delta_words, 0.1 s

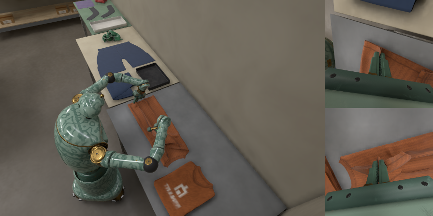R 15 1246 719, -18 98 -1, -48 -8 88, 4. L -195 1361 1152, -45 86 -23, 76 50 42, 3. Base. Camera 2193, 3 78 63, 100 -4 0

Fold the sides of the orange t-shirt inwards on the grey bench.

R left 25 up 4 near 14 tipaway 1 tipright 2 open 2 L right 0 close 3 B500500500
